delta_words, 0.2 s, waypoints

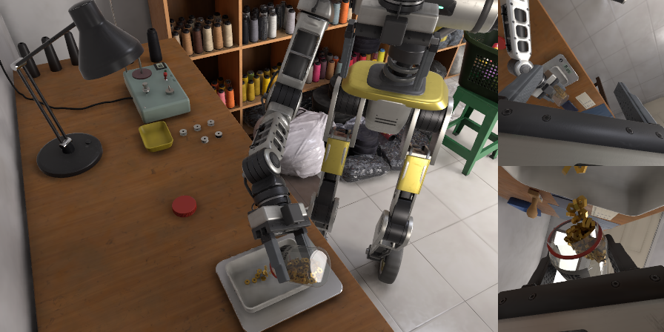R 90 626 379, 30 42 -86, 74 46 48, 67. L 226 353 590, 0 100 0, 94 0 -33, 110. Camera 742, 0 69 72, 100 -1 0

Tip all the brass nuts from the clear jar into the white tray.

R up 3 away 3 tipnear 2 tipright 4 close 8 L right 0
